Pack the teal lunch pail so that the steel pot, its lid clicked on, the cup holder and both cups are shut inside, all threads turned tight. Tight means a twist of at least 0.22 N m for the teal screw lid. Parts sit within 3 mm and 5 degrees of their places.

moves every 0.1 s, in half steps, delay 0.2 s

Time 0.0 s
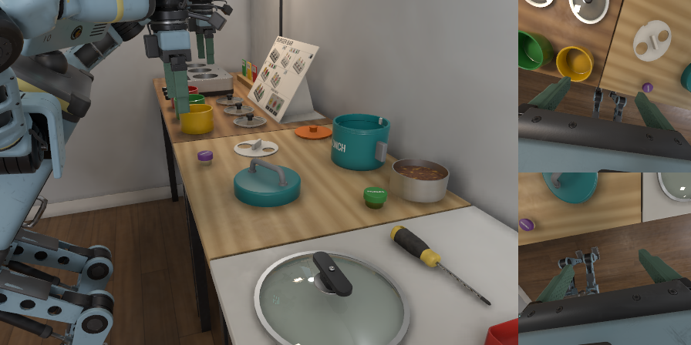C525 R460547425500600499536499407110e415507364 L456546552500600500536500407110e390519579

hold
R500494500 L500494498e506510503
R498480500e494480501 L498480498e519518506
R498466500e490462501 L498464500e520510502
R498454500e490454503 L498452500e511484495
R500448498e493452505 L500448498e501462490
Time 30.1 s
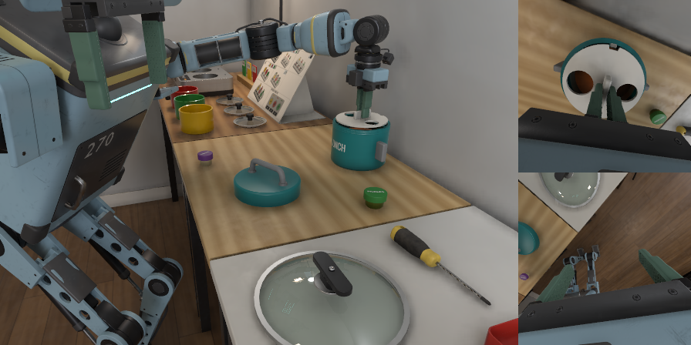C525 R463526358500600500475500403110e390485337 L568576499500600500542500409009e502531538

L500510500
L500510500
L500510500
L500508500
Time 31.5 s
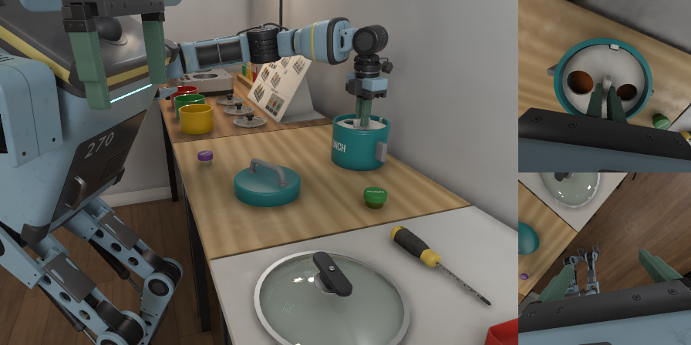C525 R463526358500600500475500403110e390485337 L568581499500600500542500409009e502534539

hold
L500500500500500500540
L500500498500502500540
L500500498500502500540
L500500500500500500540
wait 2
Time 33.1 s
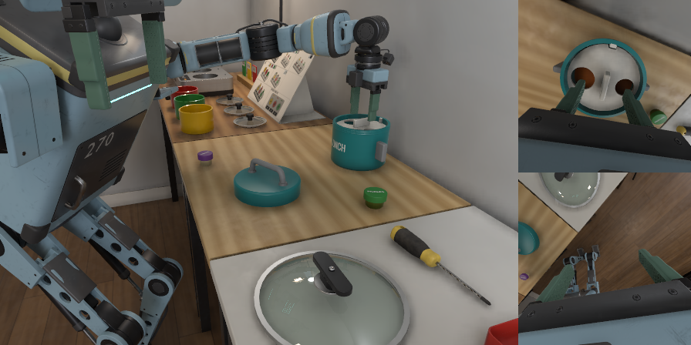C525 R463526358500600500475500403110e390485337 L568576499500600500541499409064e502531538

L502496502
hold
L500500500
B499500501
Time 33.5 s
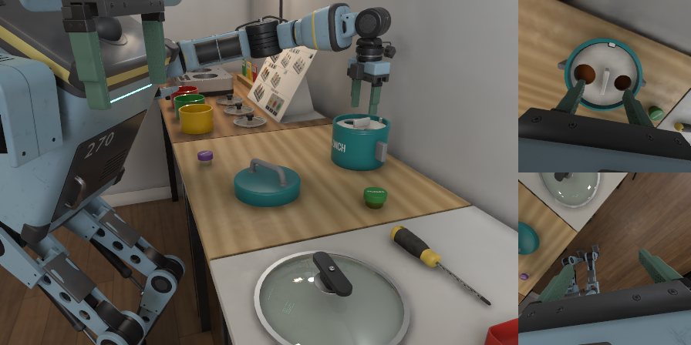C525 R463526358500600500475500403110e390485337 L568571499499600501541501409064e502530536

B490501511
B475503526
B462505540
B458505544
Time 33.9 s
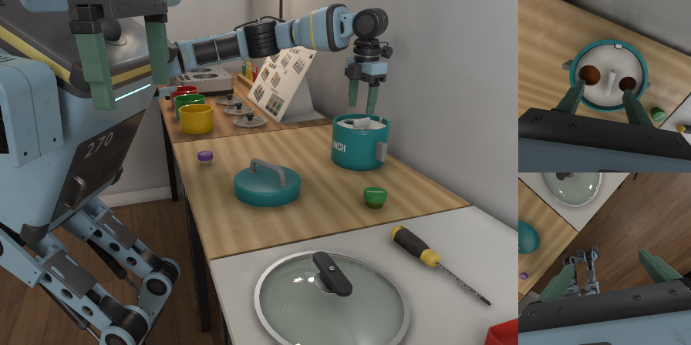C525 R464526360499600500477500403110e390485338 L565572503499600501543501410064e500530538

B464505538
B479503522
hold
hold
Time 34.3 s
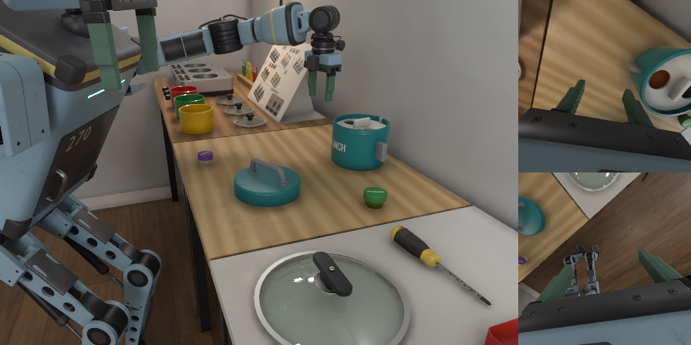C525 R458525377500600499489499401110e390485345 L541571531500600500554500416064e474530557

L504504498500500500500
hold
hold
hold
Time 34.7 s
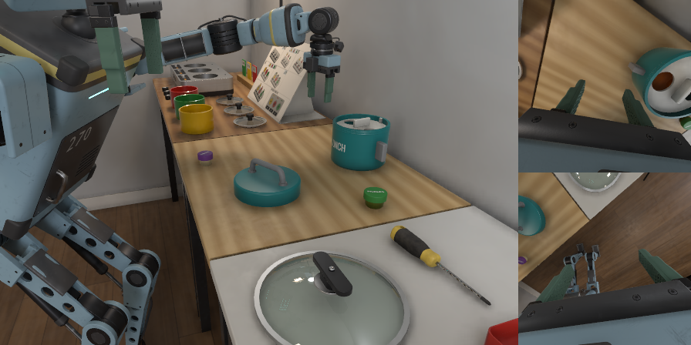C525 R459526376499600500489500401110e390485346 L542572531500600500554500416064e471530558

hold
L485502494500504500500
L464502486500510500500
L439504475500522500500
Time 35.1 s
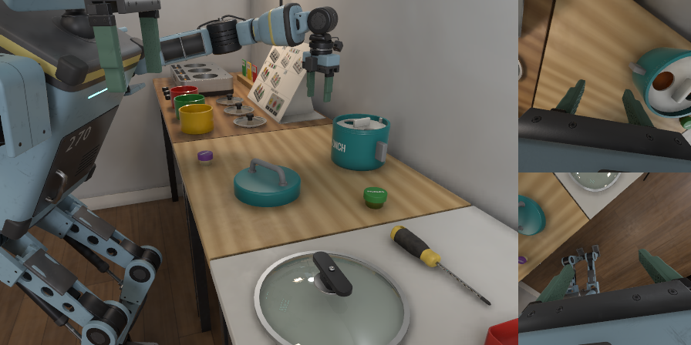C525 R459526377500600500489500401110e390485346 L542571531500600500554500416064e471530559

L417506463498534500500
L402508457498544502500
L394510454500554502500e473504545
L392514452500560502500e476500537
